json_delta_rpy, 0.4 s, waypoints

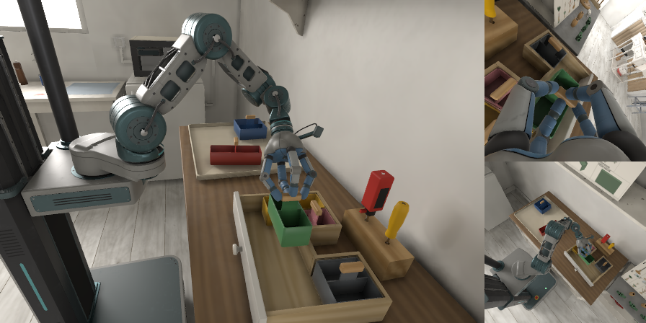R 536 -269 181, -9 -76 -65, -99 11 0, 43, tips 0 -29 157, 14 0 153, 0 32 158, -12 0 152. Base. Camera 266 -742 562, 25 84 -49, 97 -26 5

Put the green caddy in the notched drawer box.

{"arm": {"position": {"x": 0.4, "y": 1.3, "z": -19.2}, "rotation": {"roll": 2.0, "pitch": -0.3, "yaw": 0.0}, "grip": 0.17, "thumb": {"thumb_x": 0.0, "thumb_y": 36.0, "thumb_z": -22.9}, "index": {"index_x": -20.0, "index_y": 1.0, "index_z": -11.0}, "middle": {"middle_x": 2.0, "middle_y": -52.0, "middle_z": -39.0}, "ring": {"ring_x": 13.0, "ring_y": 1.0, "ring_z": -6.0}}}
